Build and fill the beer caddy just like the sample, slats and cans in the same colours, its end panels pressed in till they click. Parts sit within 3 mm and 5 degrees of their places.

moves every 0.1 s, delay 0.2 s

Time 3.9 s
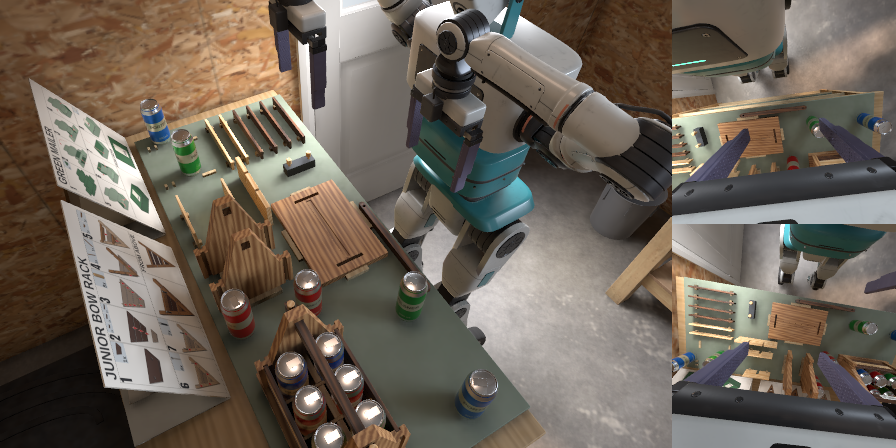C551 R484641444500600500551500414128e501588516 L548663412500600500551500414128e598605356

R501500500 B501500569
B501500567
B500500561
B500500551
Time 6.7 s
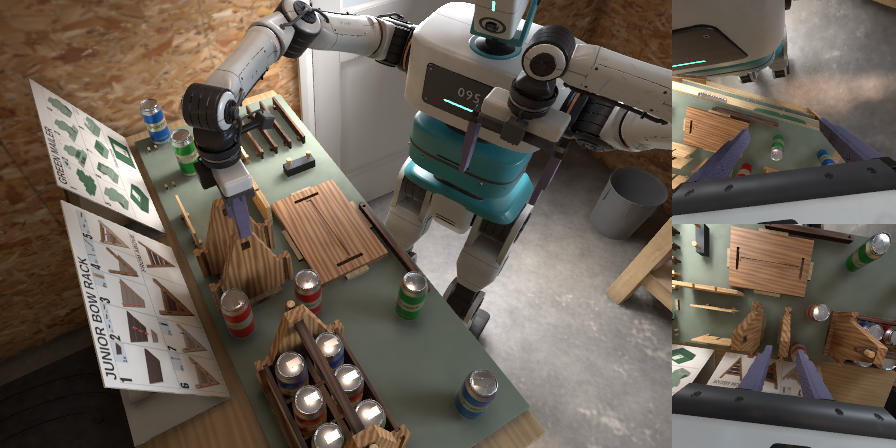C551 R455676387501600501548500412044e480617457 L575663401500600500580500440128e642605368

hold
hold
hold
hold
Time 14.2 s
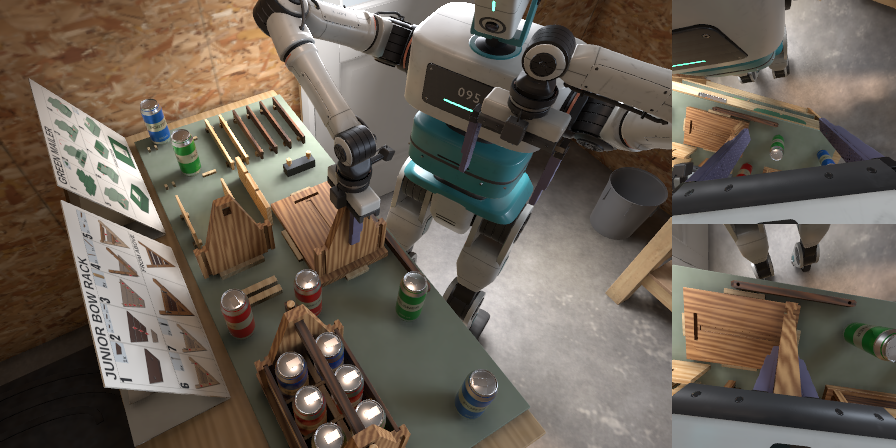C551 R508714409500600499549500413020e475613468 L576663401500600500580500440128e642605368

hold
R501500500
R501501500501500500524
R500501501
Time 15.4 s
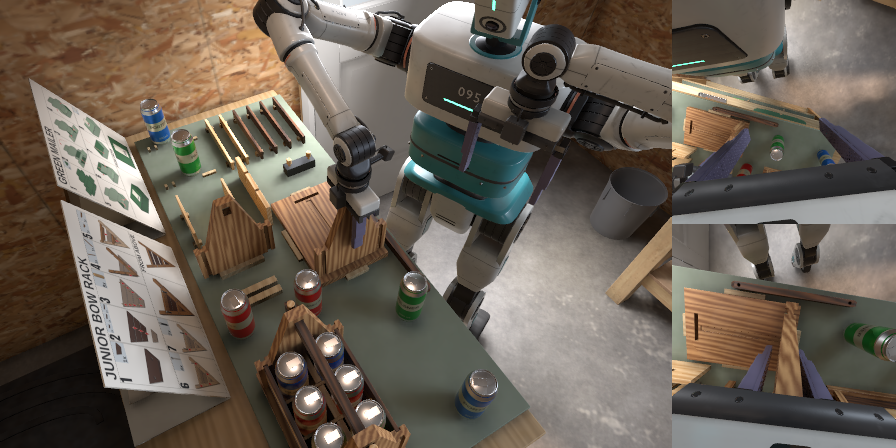C551 R508714409500600500549500413044e475614468 L576663401500600500580500440128e642605368

R500461500
R501452500e506481514
R501448500e508480514
R499448500e507483513
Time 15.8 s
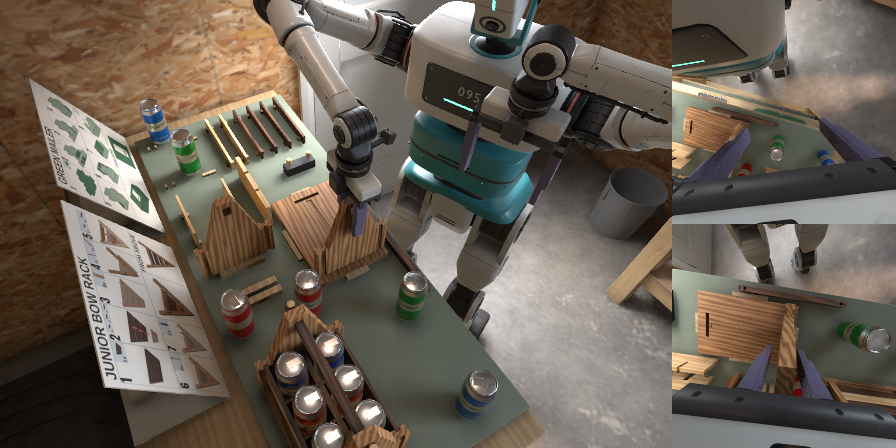C551 R508700409500600500549500413044e475610471 L576663401500600500580500440128e642605368

R490451500e504487513
R478457500e501492513
R464470500
R453484500
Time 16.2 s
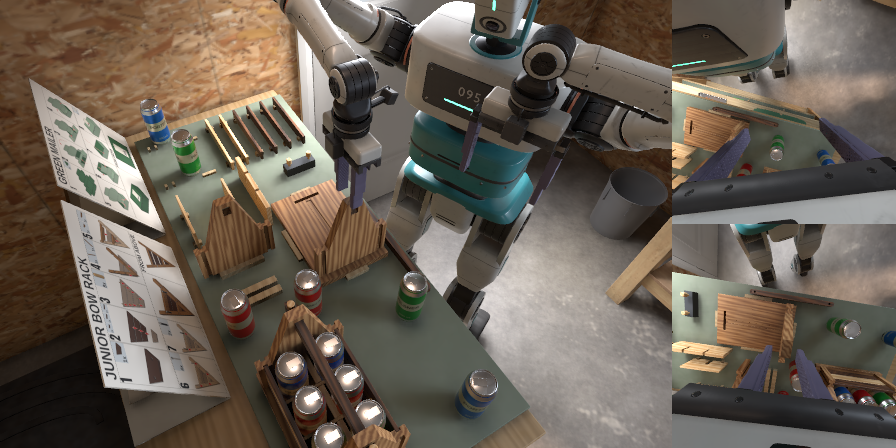C551 R505678409500600500549500413044e478602478 L576663401500600500580500440128e642605368

R447494500
R445499499
R446500499e492509504
R446500500e494507502
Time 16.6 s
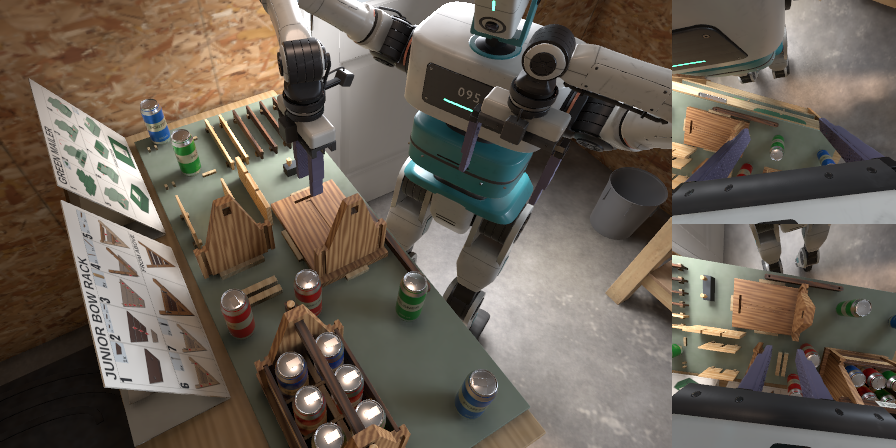C551 R484671409501600500549500413044e474605483 L576663401500600500580500440128e642605368

R447500500e495509499
R446500500
R448502499
R453506499500501501500
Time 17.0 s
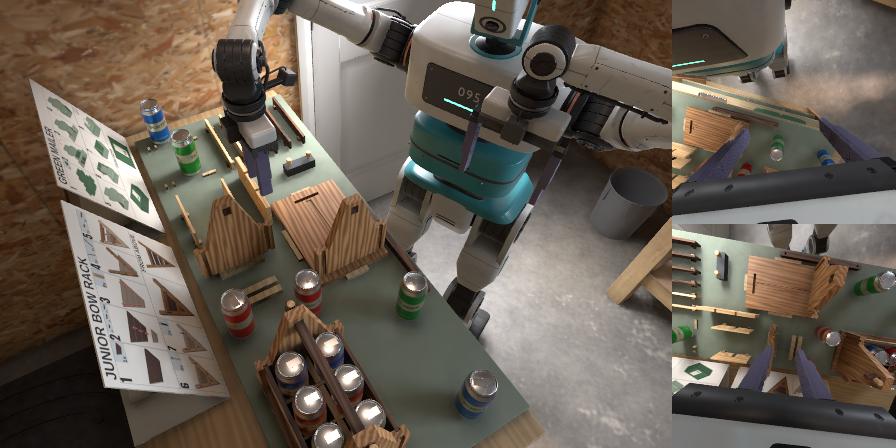C551 R460671409501600500549500413044e470609484 L576663401500600500580500440128e642605368

R469513499
R485516499
R495511500
hold
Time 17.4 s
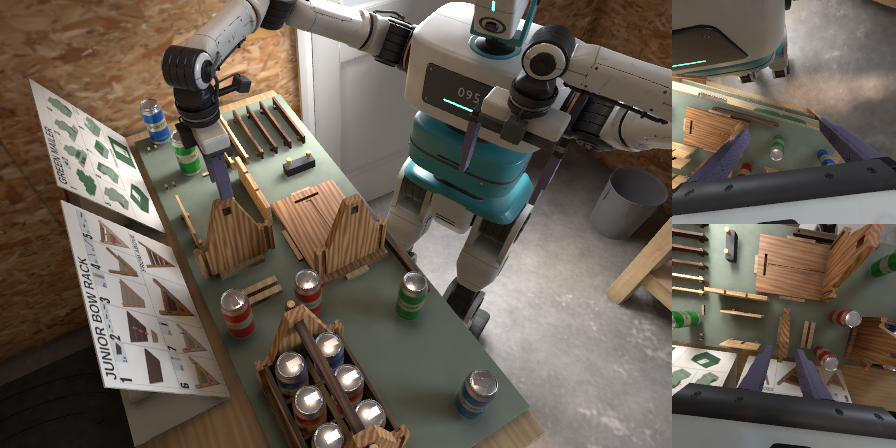C551 R443675409501600500548500412044e468615480 L575663401500600500580500440128e642605368

hold
hold
R500510499
R501522498
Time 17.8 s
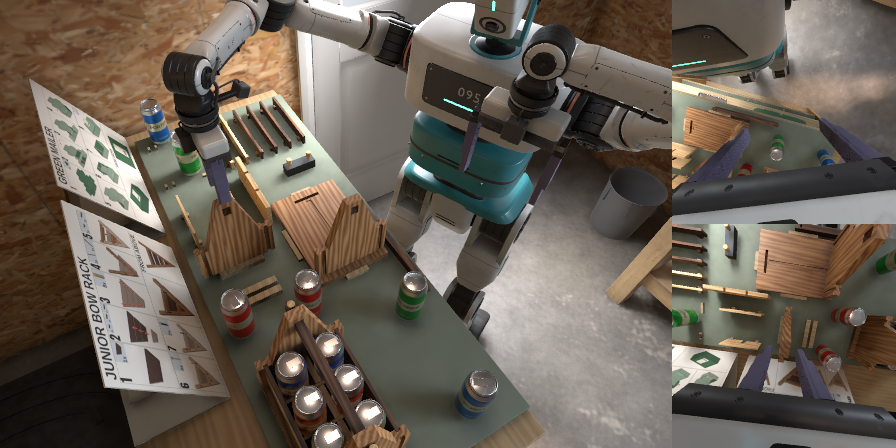C551 R443676409500600500548500412044e468616480 L576663401500600500580500440128e642605368

R501532499
R500538500e494510502
R500541500
R500541500
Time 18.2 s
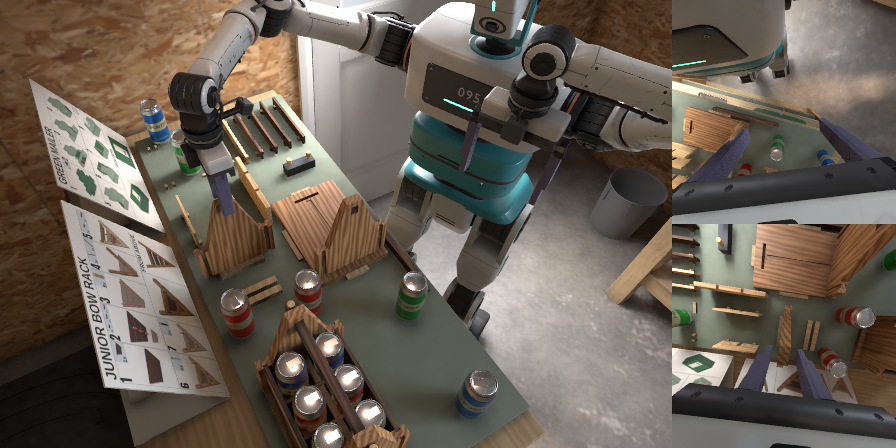C551 R443687409500600500548500412044e466619480 L576663401500600500580500440128e642605368

R500540500
R500538499
R500531500
R499522500
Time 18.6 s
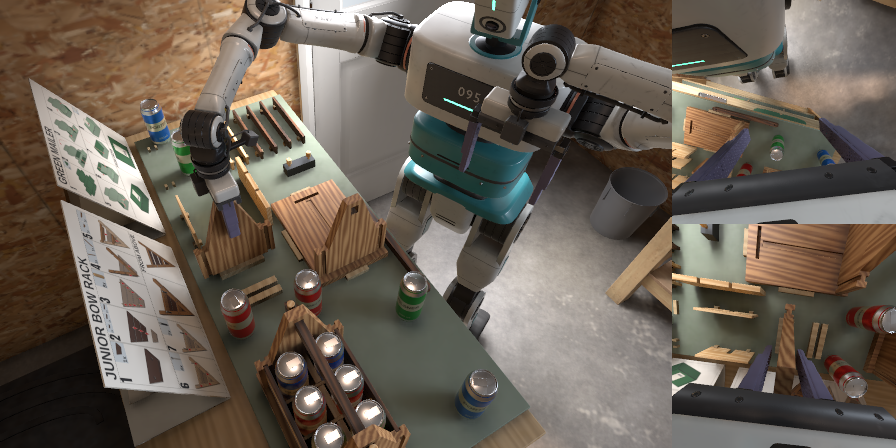C551 R443706409500600500548500412044e463626480 L576663401500600500580500440128e642605368

R500511500
hold
hold
R500499500500500500460
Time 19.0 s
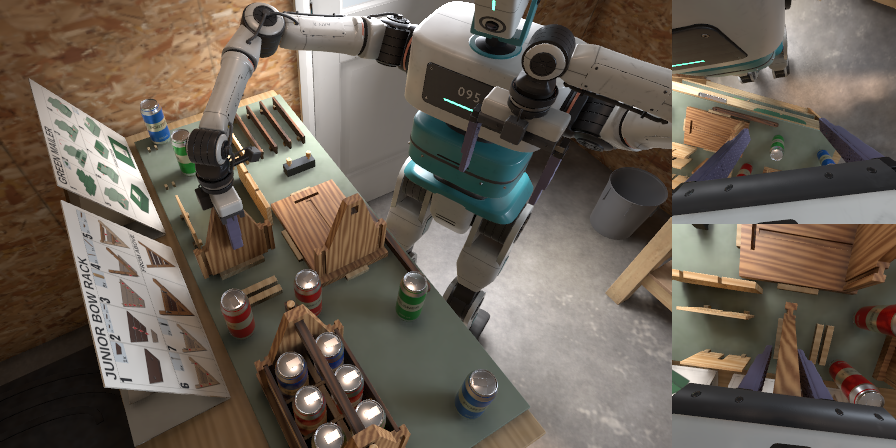C551 R443714409500600500548500412044e462630480 L576663401500600500580500440128e642605368

R500500500500500500460
R500500500500500500460
hold
R500500500500500500477
hold
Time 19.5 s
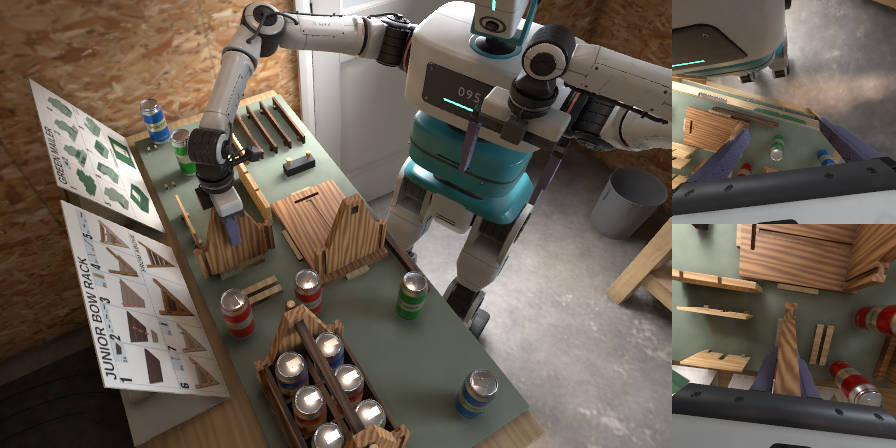C551 R443714409500600500548500412020e462630480 L576663401500600500580500440128e642605368

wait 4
R500491500
R501482501e503489502
R505473506
R510469513
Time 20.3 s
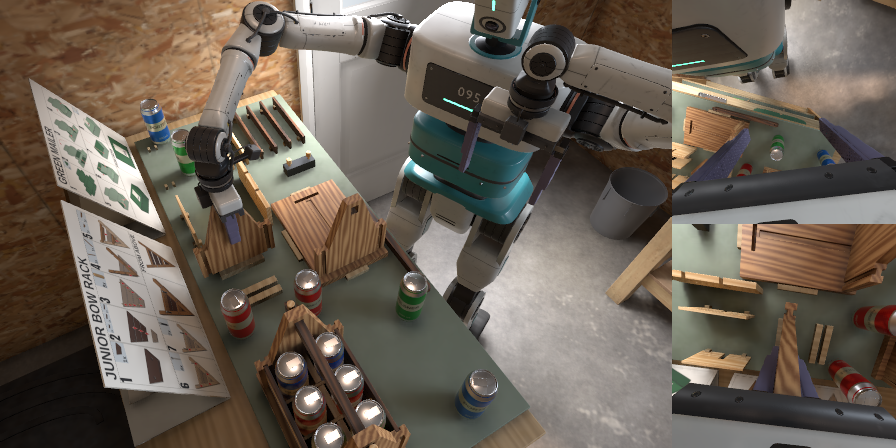C551 R443711409500600500548500412020e462630480 L575663401500600500580500440128e642605368

R517471523
R525477532e495493539
R528481537
R529484538
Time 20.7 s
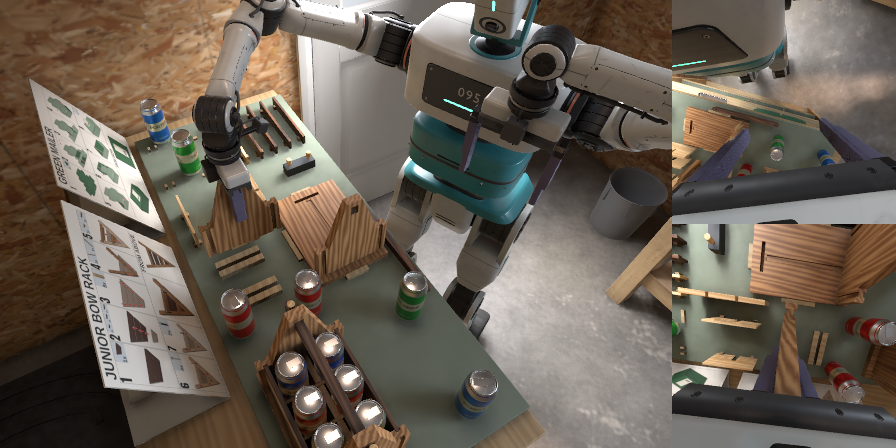C551 R449699417499600500548500412020e463623488 L576663401500600500580500440128e642605368

R530486538
R530488539
R530492539
R530496539e503509536
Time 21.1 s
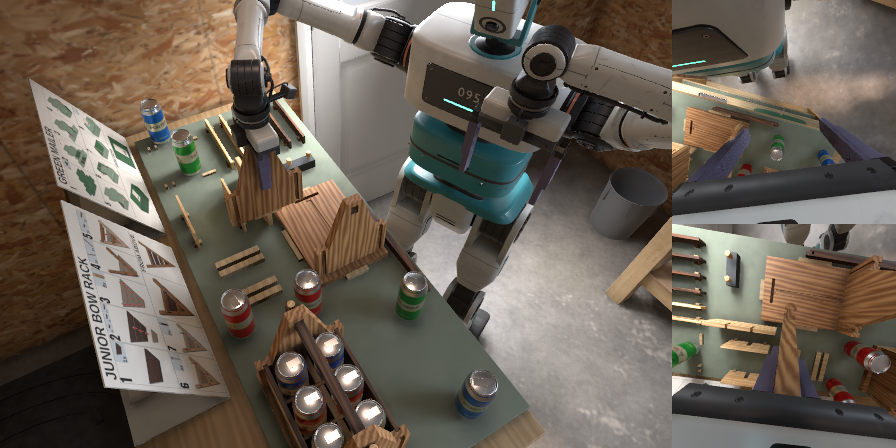C551 R462693433499600499548500412020e462622507 L576663401500600500580500440128e642605368

R530504539e504511534
R529513537
R523523531
R516530522
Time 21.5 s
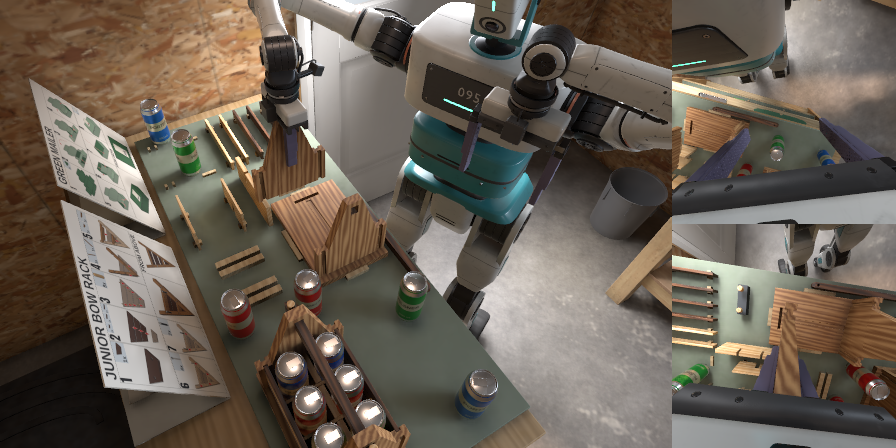C551 R475693450499600499548500412020e463627523 L576663401500600500580500440128e642605368

R509529511e498520509
R503522504e498513502
R501511501e499505500
hold
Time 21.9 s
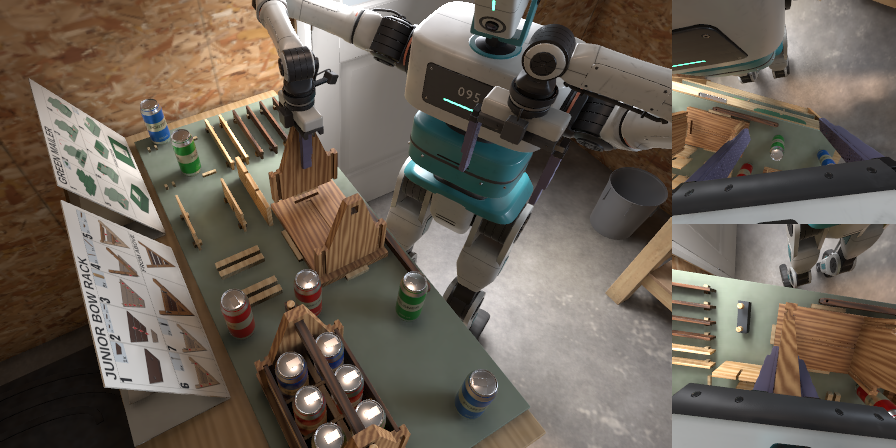C551 R481705458500600500548500412020e463636531 L575663401500600500580500440128e642605368

hold
hold
R499502499500499500500
R499505499
R500507499
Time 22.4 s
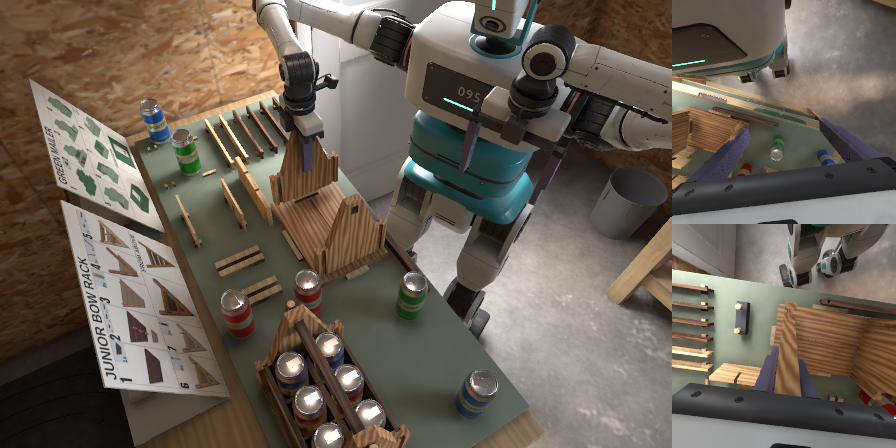C551 R481707459500600500548500412020e463637531 L576663401500600500580500440128e642604368

R501506500
R501506500
R500506500
R500505500
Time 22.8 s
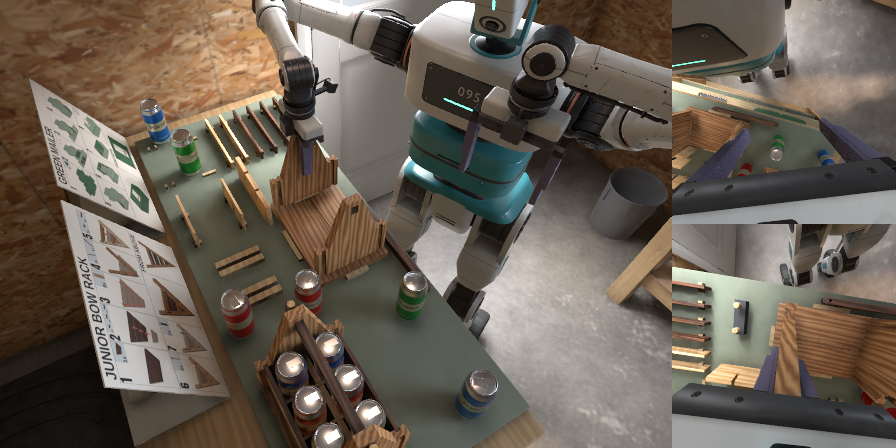C551 R481710458500600500549500413020e463638531 L576663401500600500580500440128e642604368

R500501500
hold
hold
R500503500
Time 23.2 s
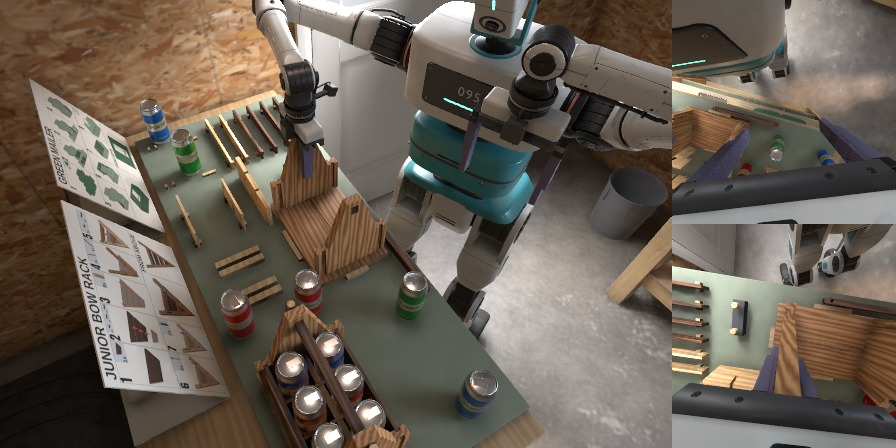C551 R481712458500600500549500413020e462638531 L575663401500600500580500440128e642604368

R500507500
R500509500
R500510500
R500513500
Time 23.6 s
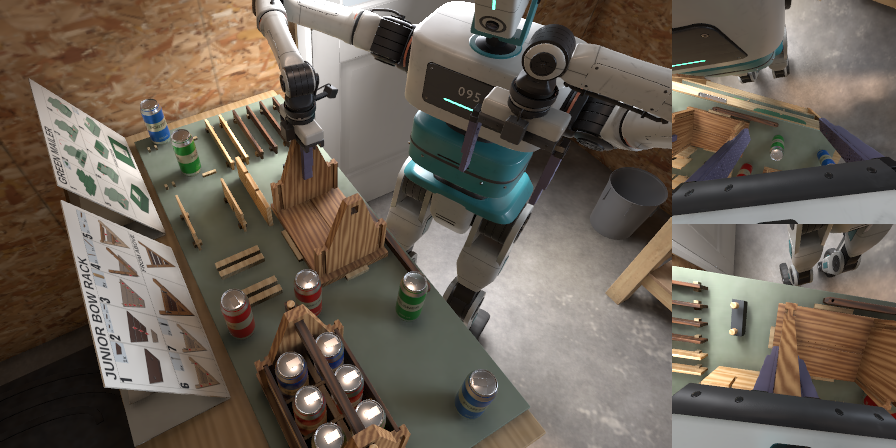C551 R481713458500600500549500413020e462639531 L576663401500600500580500440128e642604368

R500517500
R500517500
R500515500
hold
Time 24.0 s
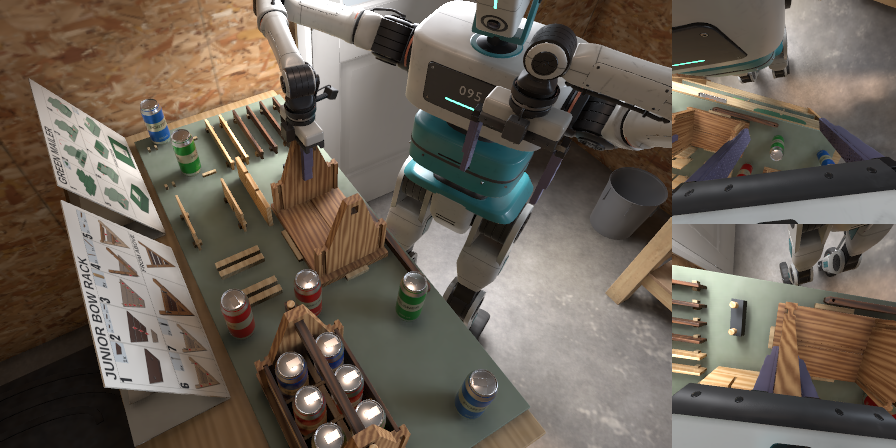C551 R481714458499600500549500413020e462639530 L576663401500600500580500440128e642604368

hold
hold
hold
R500509501
R500505501
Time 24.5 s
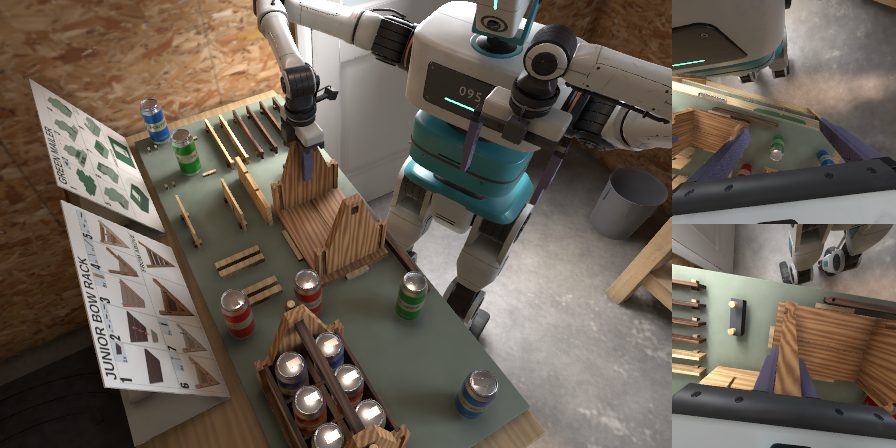C551 R481714458500600500549500413020e462639531 L576663401500600500580500440128e642604368

R500501501
R500498501
R500497501
hold
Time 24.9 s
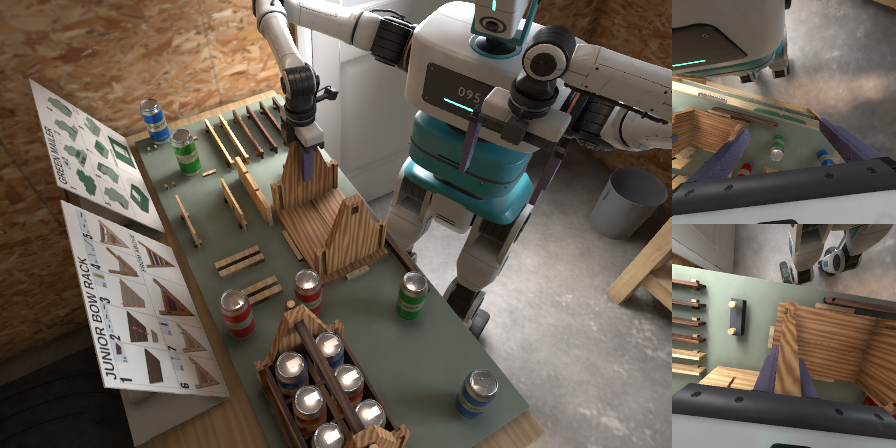C551 R481714458500600500549500413020e462640531 L576663401500600500580500440128e642605368

hold
R501498500
hold
R501499500
R500501500500500499524
hold
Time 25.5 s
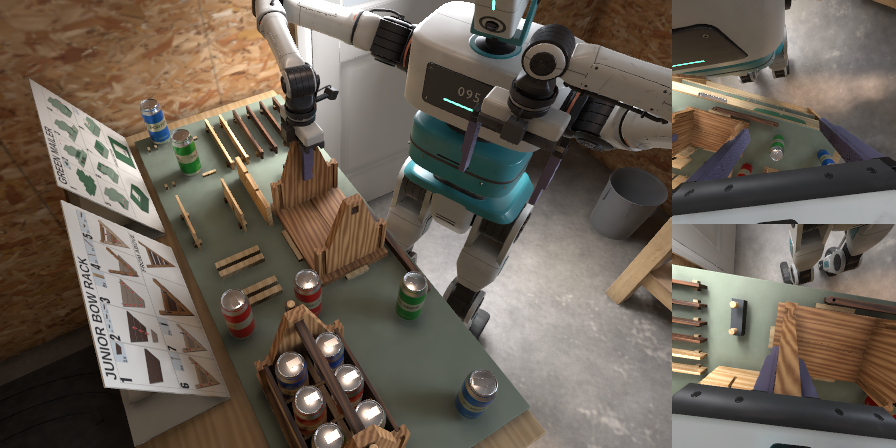C551 R481714458499600500549501413020e462639530 L575663401500600500580500440128e642604368

hold
hold
hold
hold
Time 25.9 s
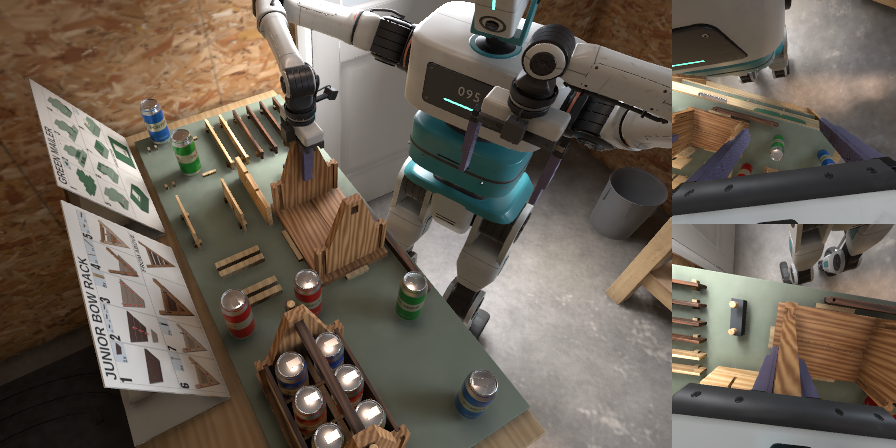C551 R481714458500600500549500413032e462640531 L576663401500600500580500440128e642604368

hold
hold
R501489500
R500476500
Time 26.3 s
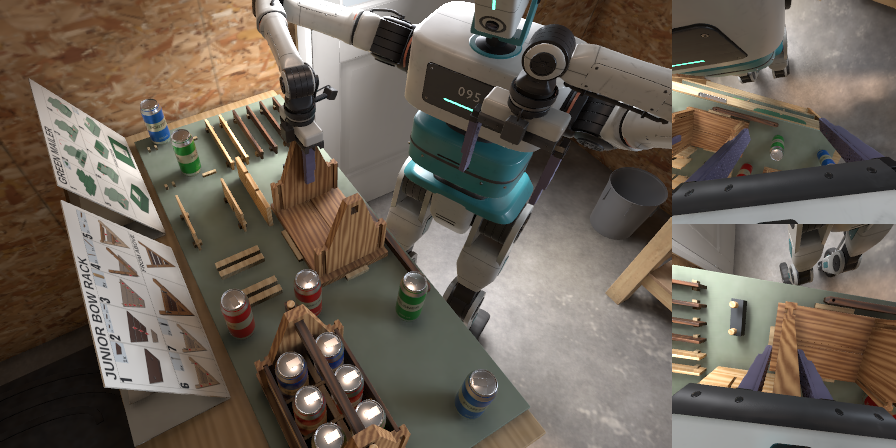C551 R481714458500600500549500413044e462639530 L576663401500600500580500440128e642604368

R500463500
R500454500
R500450500
R500449500500501500500
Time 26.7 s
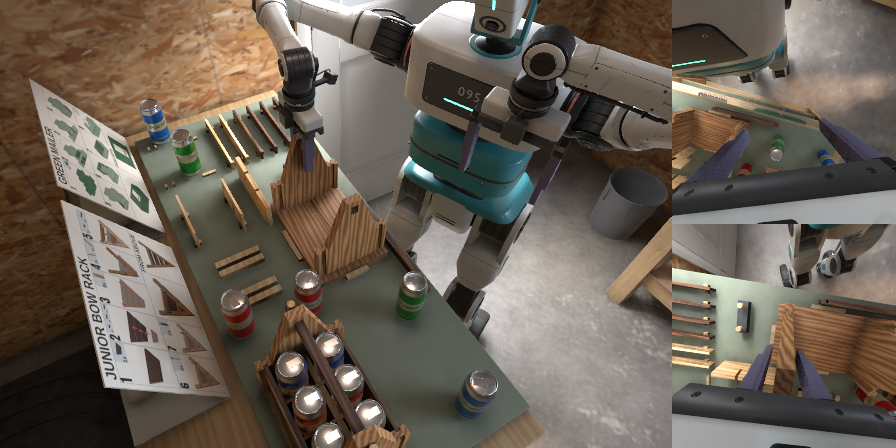C551 R481701458500600500549500413044e463638531 L576663401500600500580500440128e642604368

R500449500500507500500
R499451500501514500500e503479493
R496458500501517500500e504479494
R493467500500518500500e504485496
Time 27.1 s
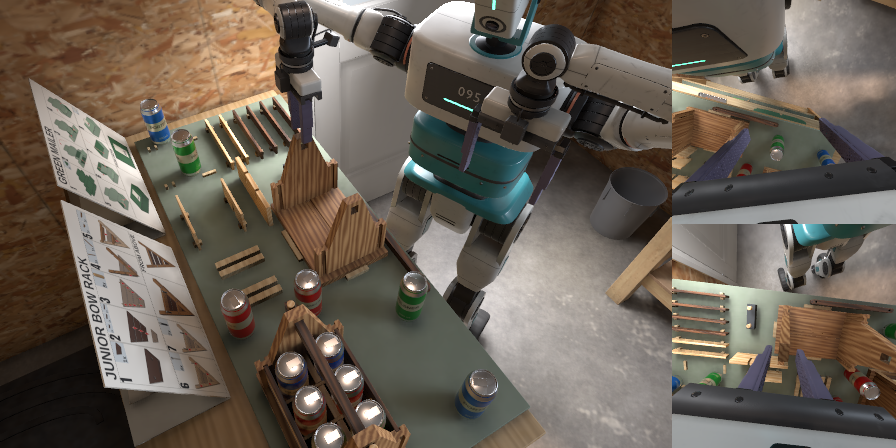C551 R481678458500600499542499409044e464631530 L576663401500600500580500440128e642604368

R489478501500518500500e503491499
R485487501500518500484
R481494501500518500500
R479501501500518500500
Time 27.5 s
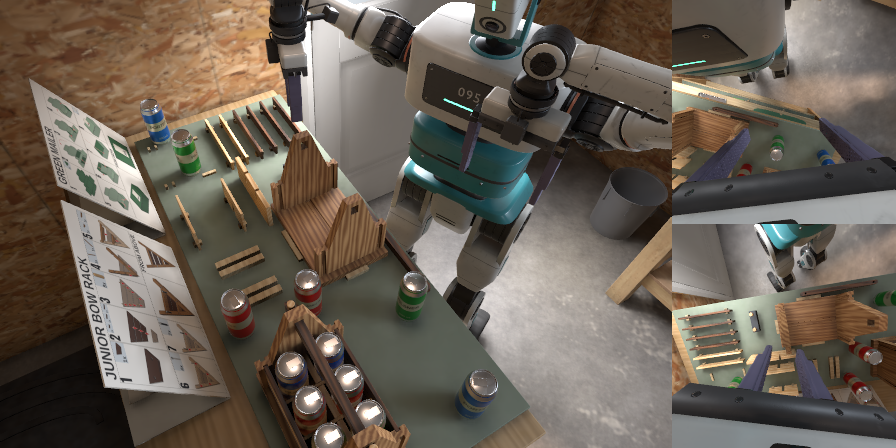C551 R477665459500600500516500401044e465625528 L576663401500600500580500440128e642605368

R477507502501518500500
R475511502500518500500
R474514501500518500500
R474515501500518501500
